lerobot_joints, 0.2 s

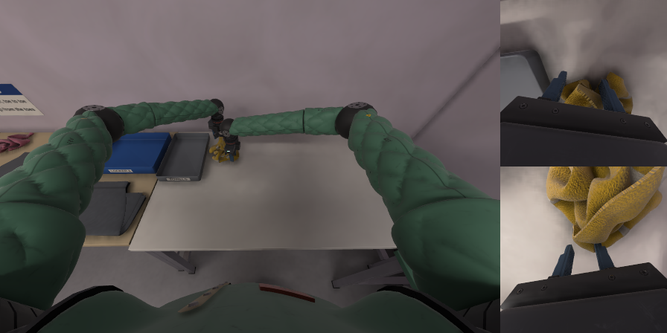R joints 80 14 -105 83 77 -71 -6, 808 98 42, 8 0 -100, 98 -19 8, 38. L joints 80 27 -101 66 88 -71 20, 959 185 50, 0 0 -100, -34 -94 0, 61. Torso joints 770. Base. Head 0 49. Camera 147 2 725, 65 0 -76, 0 -100 0
{"right_j1.pos": 80.0, "right_j2.pos": 14.2, "right_j3.pos": -104.6, "right_j4.pos": 83.1, "right_j5.pos": 76.8, "right_j6.pos": -70.6, "right_j7.pos": -5.8, "right_grip.pos": 35, "left_j1.pos": 80.1, "left_j2.pos": 27.3, "left_j3.pos": -101.5, "left_j4.pos": 66.0, "left_j5.pos": 87.6, "left_j6.pos": -71.5, "left_j7.pos": 20.4, "left_grip.pos": 56, "t1.pos": 769.8, "forward.pos": 0.0, "left.pos": 0.0, "turn_left.pos": 0.0, "pan.pos": 0.0, "tilt.pos": 48.7}

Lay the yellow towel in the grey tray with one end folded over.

{"right_j1.pos": 80.0, "right_j2.pos": 14.2, "right_j3.pos": -104.6, "right_j4.pos": 83.1, "right_j5.pos": 76.8, "right_j6.pos": -70.6, "right_j7.pos": -5.8, "right_grip.pos": 35, "left_j1.pos": 80.1, "left_j2.pos": 27.3, "left_j3.pos": -101.4, "left_j4.pos": 66.0, "left_j5.pos": 87.6, "left_j6.pos": -71.4, "left_j7.pos": 20.3, "left_grip.pos": 44, "t1.pos": 769.9, "forward.pos": 0.0, "left.pos": 0.1, "turn_left.pos": 0.0, "pan.pos": 0.0, "tilt.pos": 48.5}
